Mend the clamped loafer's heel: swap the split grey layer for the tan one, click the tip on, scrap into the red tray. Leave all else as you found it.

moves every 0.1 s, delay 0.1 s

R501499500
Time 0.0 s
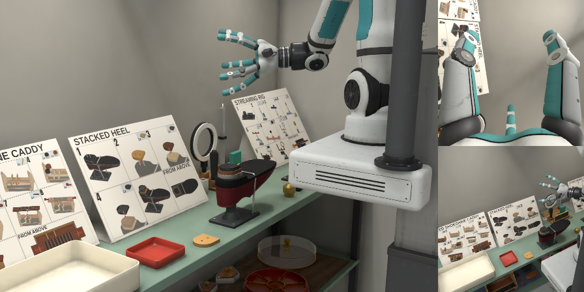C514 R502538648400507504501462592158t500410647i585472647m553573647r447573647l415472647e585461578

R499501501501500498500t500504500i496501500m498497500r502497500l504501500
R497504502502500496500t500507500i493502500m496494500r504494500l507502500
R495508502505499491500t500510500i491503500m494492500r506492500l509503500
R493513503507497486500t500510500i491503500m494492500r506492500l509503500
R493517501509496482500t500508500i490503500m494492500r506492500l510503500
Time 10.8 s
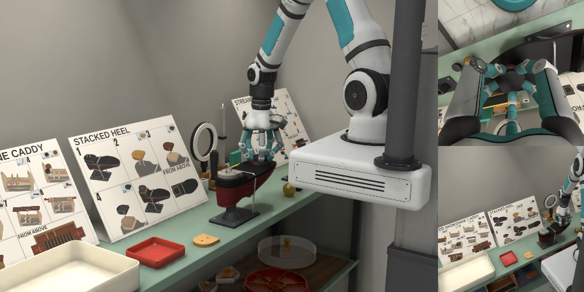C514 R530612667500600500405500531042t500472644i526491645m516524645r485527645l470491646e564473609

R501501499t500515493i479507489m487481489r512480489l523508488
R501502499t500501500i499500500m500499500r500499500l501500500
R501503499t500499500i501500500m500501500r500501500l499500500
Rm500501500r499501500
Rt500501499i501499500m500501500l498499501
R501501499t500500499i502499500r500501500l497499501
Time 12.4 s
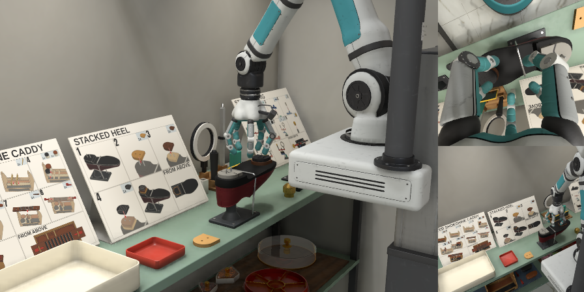C514 R519603652500600500405500531076t500454646i544486647m527537646r473537646l456485647e565468597

R473499462
R476499467
R483500476
R490500485
R496499493
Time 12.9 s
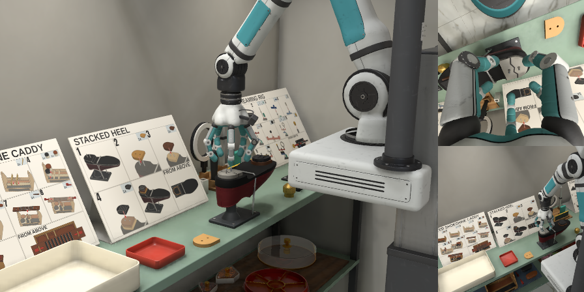C514 R506603635500600500405500531076t500454646i544486647m527537646r473537646l456486647e561467590

hold
hold
hold
hold
R501503500i499500500m499500500r500499500l501500500
R501507500t500504500i494502499m496495499r503495499l506502499
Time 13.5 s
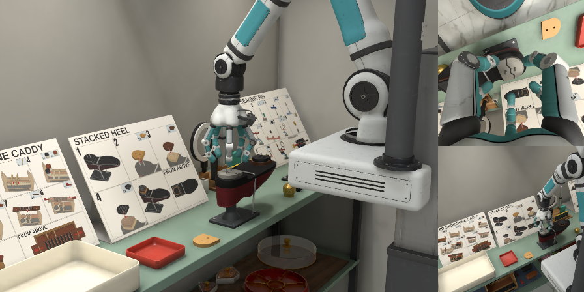C514 R506603634500600500405500531076t500454646i544486647m527537646r473537646l456486647e561467589

R501512500t500501500i499501500m499499500r500499500l501500500
R502516500t500502500i496502500m498497500r502497500l504501500
R501516500t500499501i502500501m501501501r499501501l499500501
R501515500t500501500i499500500m500499500r500500501l501501500
R501511500t500504500i496501500m498497500r502497500l504501500
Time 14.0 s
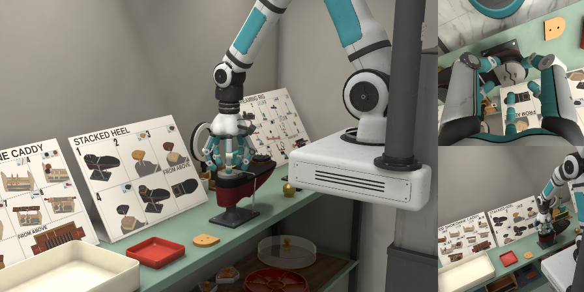C514 R506610634500600500405500531071t500456646i540487647m525535646r475535646l459487647e557469593

R502506500t500508500i492502500m495494500r505494500l507502500
Rt500510500i495501500m494492500r506492500l510503500
R502500500t500505500i495502500m497496500r503496500l505502500
Rt500501500i498501500m500499500r501499500l501501500
Rt500505498i491503497m495493497r505493497l507502497
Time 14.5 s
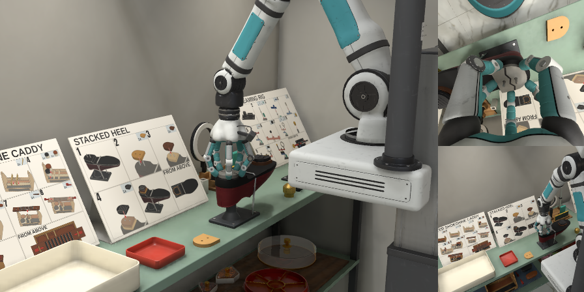C514 R506613634500600500405500531059t500463647i535489647m522530647r478531647l465489647e555470594

R501500500t500511496i485505494m491487494r509487494l514504494
Rt500514495i481506492m488484492r512483492l519506492
R501499500t500513495m489485493
R501497500r510484493
R501495500i483506493
R501490500
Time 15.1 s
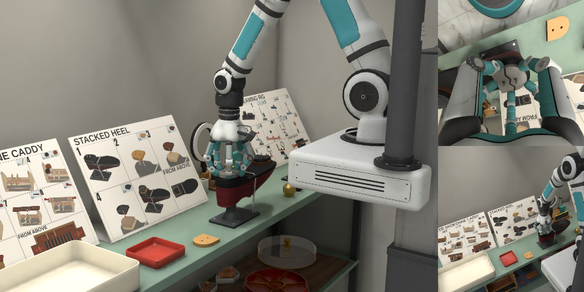C514 R506613634500600500405500531056t500464646i533489646m521529646r479530646l466489646e555470594

R501483500
R501477499
R500474497501500501500
R496476492503500504500
R491480485505500507500
